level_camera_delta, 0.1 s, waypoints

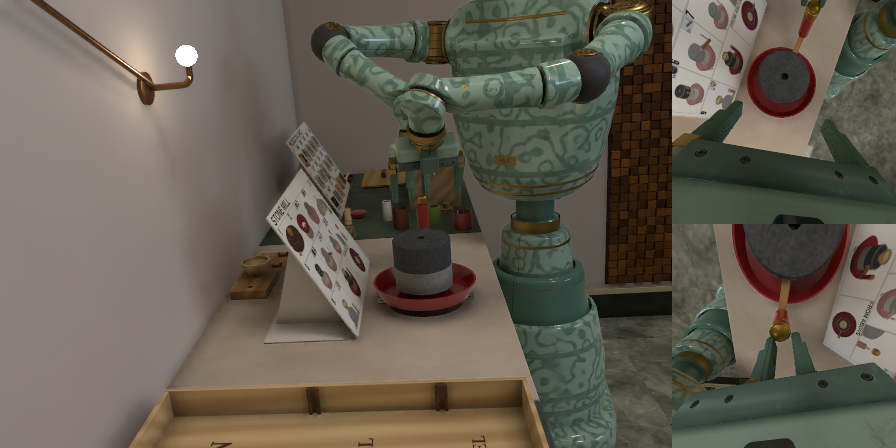R 152 395 1439, 1 100 3, -98 2 -20, 22. L 143 331 1216, -1 91 41, 100 0 2, 110. Base. Camera 603, -3 30 95, 99 10 0

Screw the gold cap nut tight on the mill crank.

R500500498500500500499 L499501498500501500500 B500500500
